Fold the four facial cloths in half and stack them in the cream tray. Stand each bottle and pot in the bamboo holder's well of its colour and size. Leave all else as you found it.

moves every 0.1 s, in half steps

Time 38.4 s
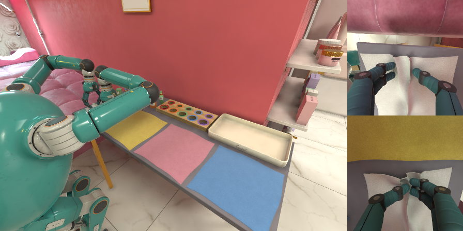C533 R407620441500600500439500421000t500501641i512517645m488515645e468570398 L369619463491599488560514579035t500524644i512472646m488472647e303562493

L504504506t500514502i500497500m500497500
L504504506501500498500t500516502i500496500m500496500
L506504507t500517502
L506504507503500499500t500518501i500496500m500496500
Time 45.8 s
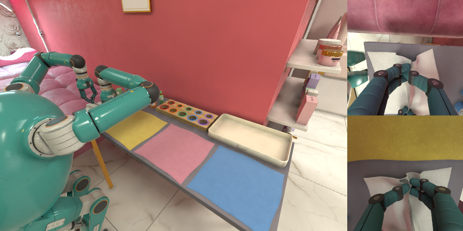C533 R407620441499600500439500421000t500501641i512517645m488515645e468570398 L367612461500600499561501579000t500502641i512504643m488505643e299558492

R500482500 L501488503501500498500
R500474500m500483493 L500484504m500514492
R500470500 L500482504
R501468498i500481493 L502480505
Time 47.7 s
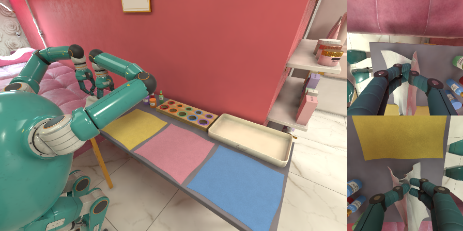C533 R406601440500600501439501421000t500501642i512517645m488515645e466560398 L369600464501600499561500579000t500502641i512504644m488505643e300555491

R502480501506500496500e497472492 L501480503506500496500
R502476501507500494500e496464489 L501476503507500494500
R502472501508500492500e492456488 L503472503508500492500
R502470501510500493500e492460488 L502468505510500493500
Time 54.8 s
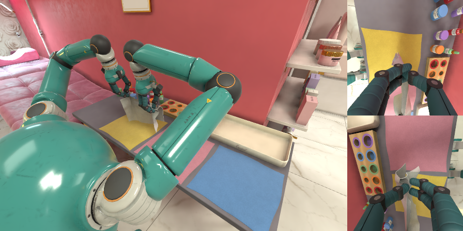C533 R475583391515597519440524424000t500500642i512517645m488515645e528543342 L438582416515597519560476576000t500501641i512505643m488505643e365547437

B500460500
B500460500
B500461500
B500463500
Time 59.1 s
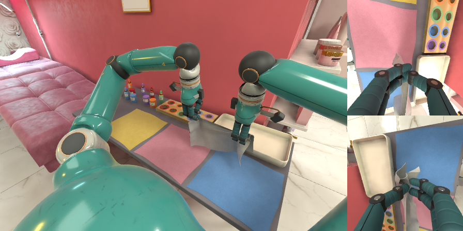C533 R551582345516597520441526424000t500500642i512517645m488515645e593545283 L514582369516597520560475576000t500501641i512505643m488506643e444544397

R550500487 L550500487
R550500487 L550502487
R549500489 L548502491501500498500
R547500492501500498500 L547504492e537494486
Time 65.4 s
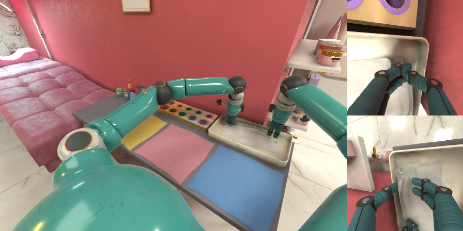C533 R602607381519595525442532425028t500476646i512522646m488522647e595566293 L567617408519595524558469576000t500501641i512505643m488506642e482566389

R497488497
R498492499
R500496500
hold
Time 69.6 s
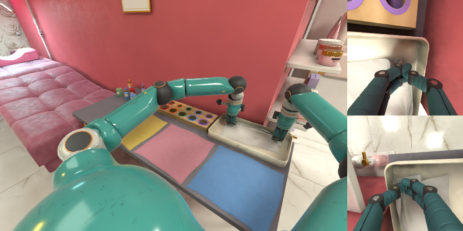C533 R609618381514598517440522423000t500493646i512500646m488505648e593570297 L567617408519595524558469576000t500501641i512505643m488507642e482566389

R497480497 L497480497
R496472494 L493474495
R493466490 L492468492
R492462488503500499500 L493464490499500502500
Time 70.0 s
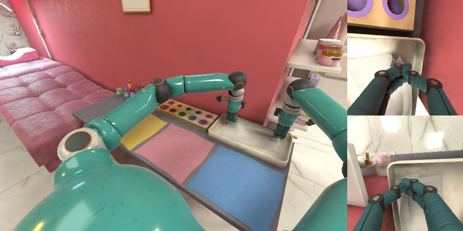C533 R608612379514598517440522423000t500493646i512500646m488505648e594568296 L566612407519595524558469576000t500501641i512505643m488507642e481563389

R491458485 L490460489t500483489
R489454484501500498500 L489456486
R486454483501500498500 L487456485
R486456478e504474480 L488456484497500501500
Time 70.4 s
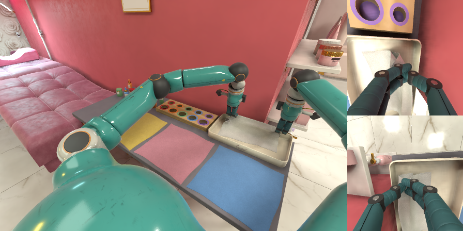C533 R605603376515597519440524423000t500493646i512500646m488505648e595563293 L564602404518595524558470576000t500500641i512505643m488508642e479558388

R486458476501500498500 L486460483
R484458477 L485460480
R482460477503500499500 L481460479
R482462472 L482462477
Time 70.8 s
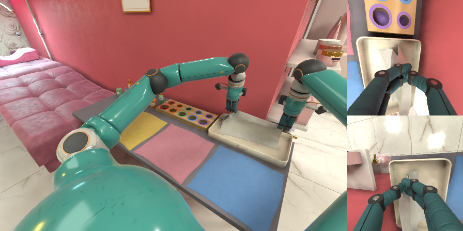C533 R602594371516597520441525424000t500493646i512500646m488505648e596559288 L560594400518596523558471576000t500500641i512505643m488508642e477554389

R482464472 L480464476497500501500
R480466471500500500500 L479466473
R478468471501500498500 L477470472m500512493
R478470466 L478472471
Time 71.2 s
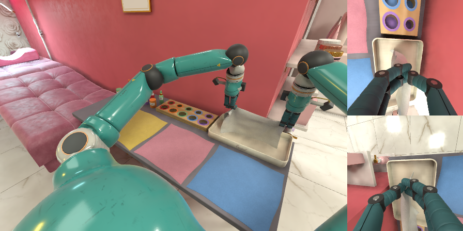C533 R597586365517596521441527424000t500493646i512500646m488505648e597556283 L556586394518596522558472576000t500500641i512505643m488509641e473550389

R477474468 L478476471
R479478469500500500500e504484476 L479480473497500501500t500483489e485480500
R481484474501500498500 L481484479
R484488477 L483488479
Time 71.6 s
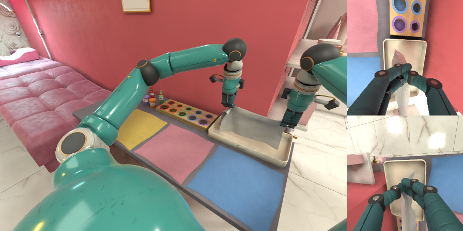C533 R593581358518596522441528424000t500493646i512500646m488505648e598553278 L551582388517596522558472576000t500500641i512505643m488509642e470546389

R488492484 L488492484i500516491
R492494488 L491494490
R496496494 L496496494
Li500516490
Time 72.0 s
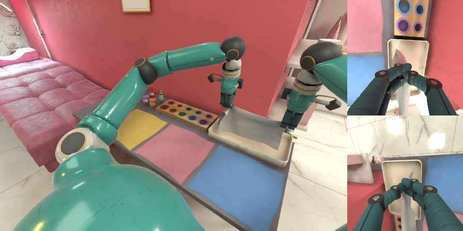C533 R591580355518596521441528424000t500493646i512500646m488505648e598552276 L549580386517596521558473576000t500500641i512505644m488509642e469545390

R500500500502500501500
hold
R500500500500500500500
hold
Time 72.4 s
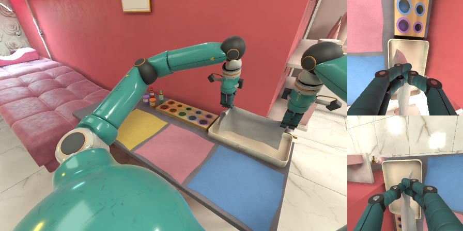C533 R591580355517596522441528424000t500493646i512500646m488505648e598552276 L549580386517596521558473576000t500500641i512505644m488509642e469545389

hold
hold
hold
hold
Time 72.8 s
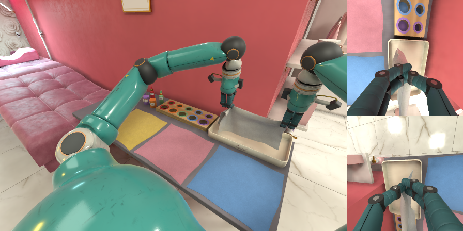C533 R591580356517596522441528424000t500493646i512500646m488505648e598552276 L549580386517596521558473576000t500500641i512505644m488509642e469545389

hold
hold
Lm500511493
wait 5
R499504497 L499504497
R500508496 L498508495
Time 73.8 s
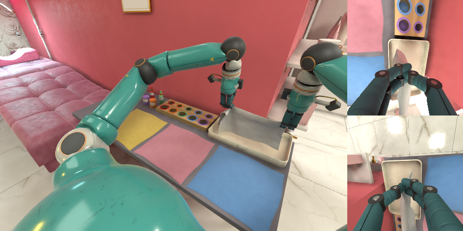C533 R590580355517596522441528424000t500493646i512500646m488505648e599553276 L549581386517596521559473576000t500500641i512505644m488510641e469545390

R499514493 L499514493
R499518493 L499518493
R499520493 L499520493
R501522494 L501522494t500483489
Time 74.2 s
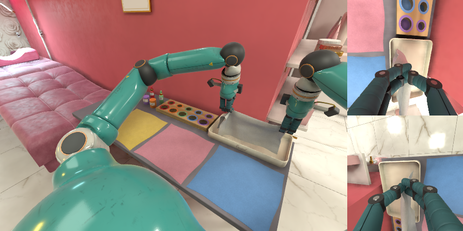C533 R590584354517596522441528424000t500493646i512500646m488505648e600554274 L548584384517596521559473576000t500500641i512505644m488510641e469547390

R503522499 L503522499
R505522504 L505522504
R508522508 L508522508501500498500
R509520510503500499500 L510522511
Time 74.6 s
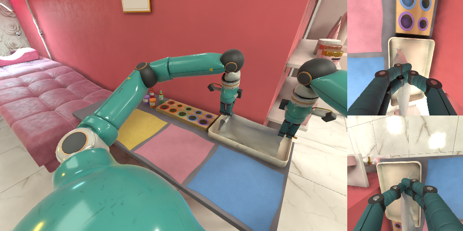C533 R591589355518596522441528424000t500493646i512500646m488505648e600556273 L550590385518596522558472576000t500500641i512505644m488510641e469549391

R511518516 L511520516t500482489
R514518517 L512516518502500501500
R515518520 L515516520
R515516520 L517516521t500482488
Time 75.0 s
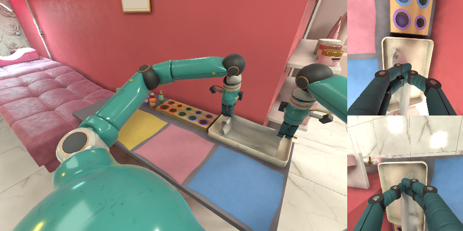C533 R594593359518596523441529425000t500493646i512500646m488505648e601558275 L553593389517596522558472576000t500499641i512505644m488510641e471551391

R514516522 L515516520501500498500
R516516523 L516516523
R518518523e497504512 L517518525
R518520523e496502514 L518520523
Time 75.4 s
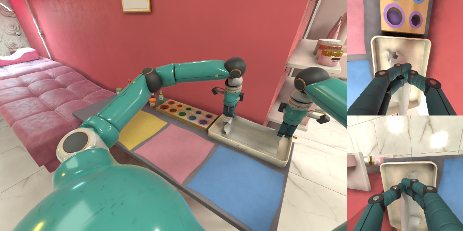C533 R598597363518596523441529425000t500493646i512500646m488505648e600560278 L556597394518596523558471576000t500499641i512505644m488510641e473554391

R518520523503500499500 L516520523
R516520523 L516522523503500499500
R516522523 L516524523t500482489
R516524523 L516524523t500482489
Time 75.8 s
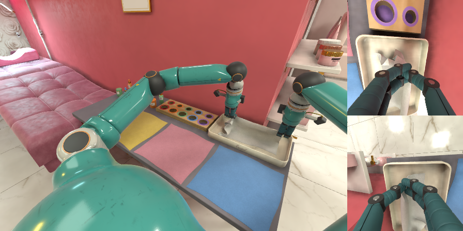C533 R602601368518595524441530425000t500493646i512500646m488505648e599562282 L560602399518596523558470576000t500497641i512505644m488510642e475557390

R517526521 L516524523
R515526520 L515524520
R515524520 L513524519
R515524520503500499500 L514526517
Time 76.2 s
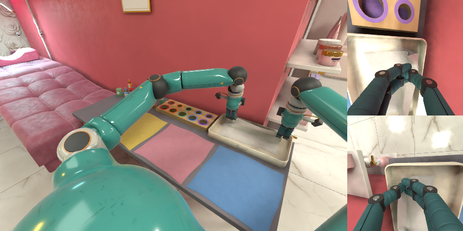C533 R605607373518595524441530425000t500493646i512500646m488505648e599565285 L563607403518595523558470576000t500495640i512505644m488510642e478560390

R513526519 L514526517
R512526516 L512526516
R511524516 L511524516t500510505i500492503m500488505
R510524513 L510524513503500499500i500491503m500486505
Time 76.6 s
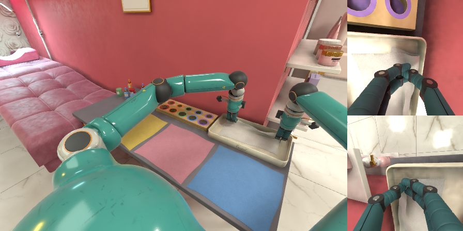C533 R608612376519595525442531425000t500493646i512500646m488505648e598568288 L566613406518595523558470576000t500497642i512503645m488506643e481564389

R509524510 L508522512m500488504
R507522510 L508520508
R506516507 L504516506i500493503
R503512503 L503512503t500509504m500490504
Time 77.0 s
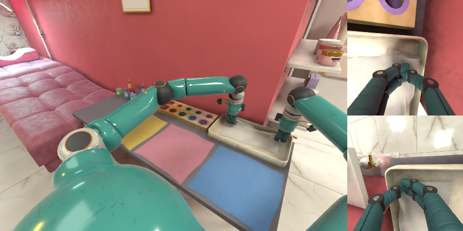C533 R609616378519595525441531425000t500493646i512500646m488505648e597570289 L567617408519595524558469576000t500497642i512501645m488505643e482566388

R501508503 L501506503t500495496i500509496m500505498
Lt500486490i500517491m500513493
Lt500483487i500519489m500515491
Lm500513493
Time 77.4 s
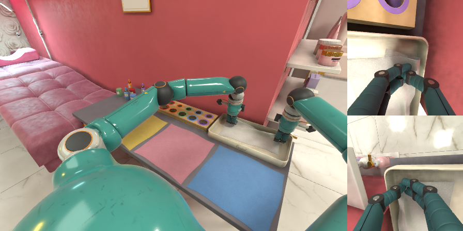C533 R609617378519595525442531425000t500493646i512500646m488505648e597571290 L567617408519595524558469576000t500495640i512505643m488509641e482566388

Lt500483488m500512493
Lt500484489
Lt500485490
hold
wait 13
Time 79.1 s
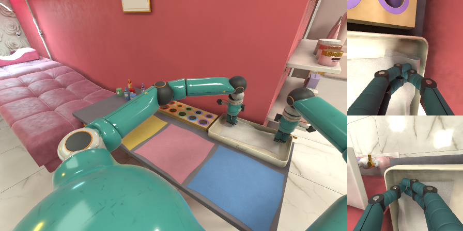C533 R610617378519595525442531425000t500493646i512500646m488505647e597571290 L567617408519595524558469576000t500494640i512505643m488509642e482566388

hold
hold
hold
hold
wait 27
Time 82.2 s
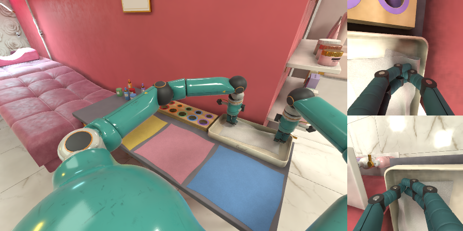C533 R610617378519595525442531425000t500493646i512500646m488505647e597571290 L567617408519595524558469576000t500494640i512505643m488509642e482566388

hold
hold
hold
hold
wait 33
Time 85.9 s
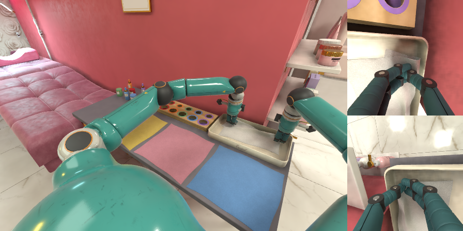C533 R610617378519595525442531425000t500493646i512500646m488505647e597571290 L567617408519595524558469576000t500494640i512505643m488509642e482566388

hold
hold
hold
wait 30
L500498500t500488492i500513493m500509494
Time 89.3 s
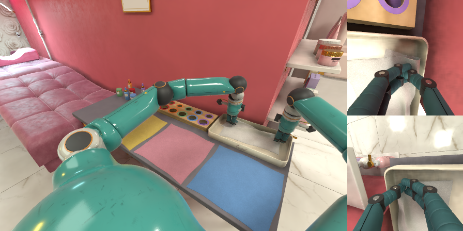C533 R610617378519595525442531425000t500493646i512500646m488505647e597571290 L567617408519595524558469576000t500494640i512505643m488509642e482566388

L500494500497500501500t500498500i500504498m500500499
L500490500497500503500t500513504i500487502m500483503
L498488499497500503500t500525504i500475502m500474503
L498488499497502503500t500525505m500477504
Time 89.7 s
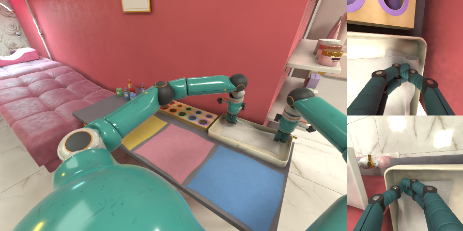C533 R610617378519595525442531425000t500493646i512500646m488505647e597571290 L567616408517596522558472576000t500496639i512501642m488504641e483566387

L499488502497500503500t500522506
L500488500497500503500t500521507i500484504m500478506
L500488500495500502500t500508500m500489502
L498490504495500502500t500505500
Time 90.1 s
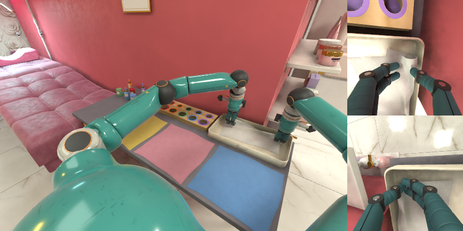C533 R610617378519595525442531425000t500493646i512500646m488505647e597571290 L567613408516597519559475577023t500520646i512479647m488480647e484565386

L497492507496500505500m500498500
L499498506496500505500
L500506504497500503500
L500510504497500503500
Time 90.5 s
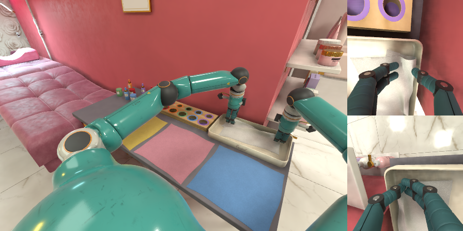C533 R610617378519595525442531425000t500493646i512500646m488505647e597571290 L567613409513598516560479577026t500522646i512479647m488479647e487565384

L500512504497500503500
L500512500
L500514500
L499514502
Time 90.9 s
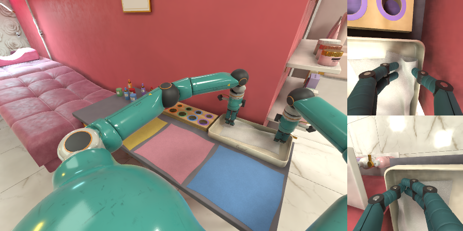C533 R610617378519595525442531425000t500493646i512500646m488505647e597571290 L567615410512598515560481578026t500522646i512479647m488479647e488566383

L500512500
L500508500
L500506500
hold
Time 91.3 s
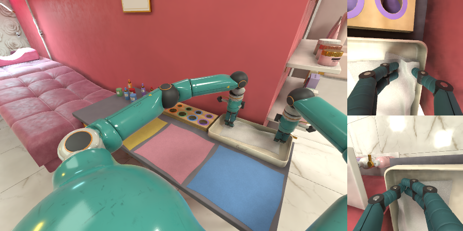C533 R610617378519595525442531425000t500493646i512500646m488505647e597571290 L567617410512598515560481578026t500522646i512479647m488479647e487567384

L502502501
hold
hold
L500500500t500501500
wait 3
Lt500501500
hold
Lt500502500
hold
hold
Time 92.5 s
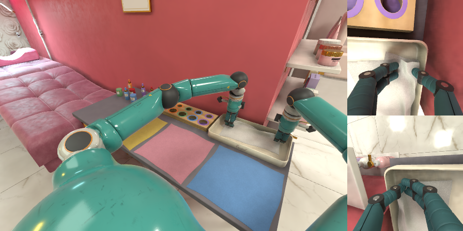C533 R609617378519595525442531425000t500494646i512500646m488505647e597571290 L567617410512598515560481578027t500523646i512479647m488479647e488567384

hold
hold
hold
hold
hold
Lt500502501
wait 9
Lt500501500
hold
hold
hold
hold
hold
L500504500
Lt500497500i500505500m500504500
L500504500t500495500m500505500
L500504500i500505500m500505500
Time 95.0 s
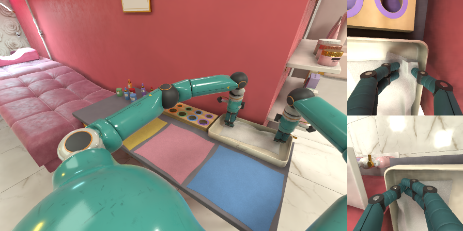C533 R609617378519595525442531425000t500494646i512500646m488505647e597571290 L567618410512598515560481578021t500520645i512482647m488481647e487567384

Lt500495500i500505500m500505500
Lt500495500i500505500m500505500
Lt500495500i500505500m500505500
Lt500495500i500505500m500505500
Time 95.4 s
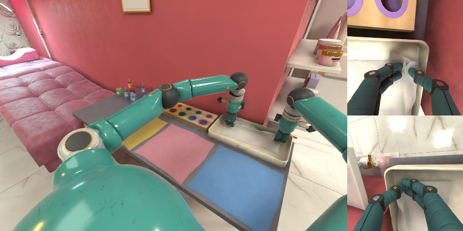C533 R609617378519595525442531425000t500494646i512500646m488505647e597571290 L567618410512598515560481578010t500514645i512488646m488487647e487568384

Lt500495500i500505500m500505500
Lt500495500i500505500m500505500
Lt500495500i500505500m500505500
Lt500495500i500505500m500505500
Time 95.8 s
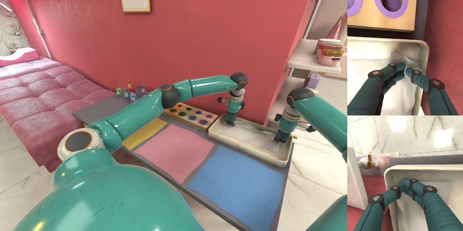C533 R609617378519595525442531425000t500494646i512500646m488505647e597571290 L567618410512598515560481578000t500509646i512493647m488492647e487568384

Lt500495500i500506500m500506500
Lt500493499i500506499m500506499
Lt500495498i500504498m500504498
Lt500490495i500508496m500507496
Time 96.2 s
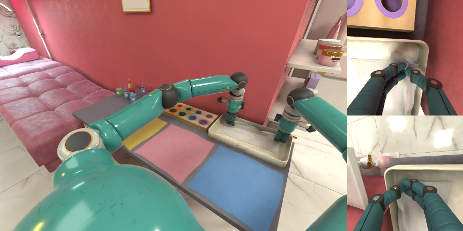C533 R609617378519595525442531425000t500494646i512500646m488505647e597571290 L567618410512598515560481578000t500508647i512494648m488495648e487568384

Lt500486493i500511495m500510495
Lt500485493i500512494m500511495
L501502503i500512495
L501504503m500510496
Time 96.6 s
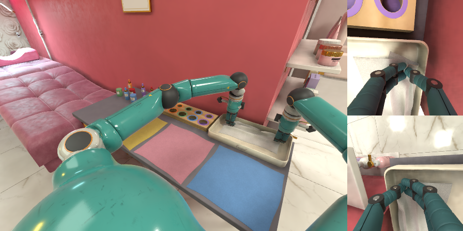C533 R609617378519595525442531425000t500494646i512500646m488505647e597571290 L567618410512598515560481578000t500507646i512495648m488496647e488568384

L502504501
L501504503
L503504503
hold
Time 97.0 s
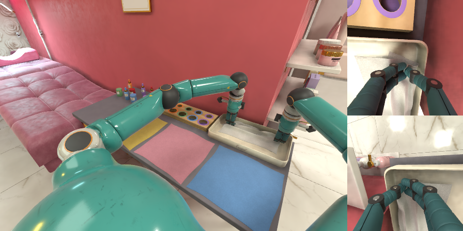C533 R609617378519595525442531425000t500494646i512500646m488505647e597571290 L567618410512598515560481578000t500507646i512495648m488496647e488568383

L501506503
L501506503
L503506503
hold
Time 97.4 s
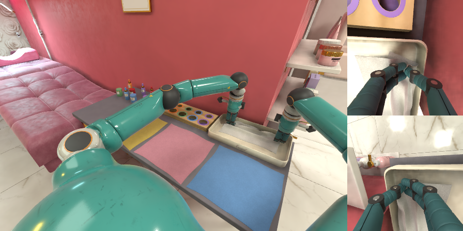C533 R609617378519595525442531425000t500494646i512500646m488505647e597571290 L568618410512598515560481578000t500507646i512495648m488496647e489568383

hold
hold
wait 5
R500494500 L499500502
R499488497 L497494501
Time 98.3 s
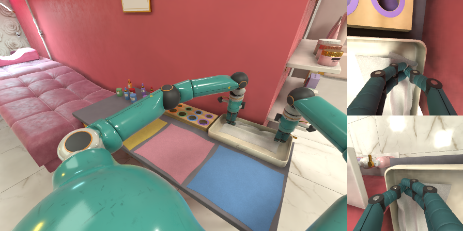C533 R609616378519595525442531425000t500494646i512500646m488505647e597570290 L568618411512598515560481578000t500507646i512495648m488496647e489568383

R495482496 L495484498
R494478493 L494476493501500498500
R493472490 L493470490
R492466488e501478492 L491466490
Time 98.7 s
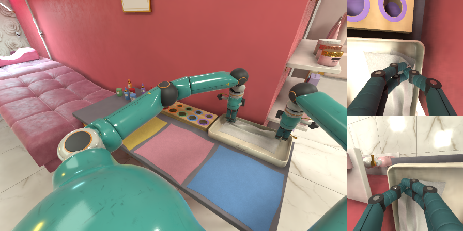C533 R608611377519595525442531425000t500494646i512500646m488505647e598568289 L566613409513598515560480578000t500505646i512495648m488501645e487565384

R491460485e501476492 L489460486503500499500
R488458484e500476491 L486456483
R486456483497500501500 L483454479
R486456478 L481456479500500500500
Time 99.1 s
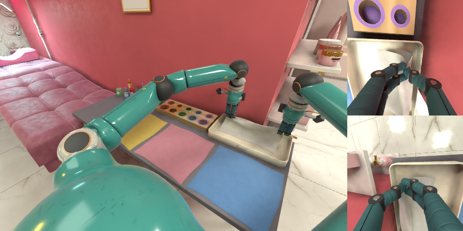C533 R605602373519595524441530425000t500494646i512500646m488505647e598563286 L563603405513598517560479577000t500505646i512495648m488501645e483560386

R484458477 L482456477501500498500
R484460477 L483458475
R483460475 L481458474501500498500
R481462474 L479462473
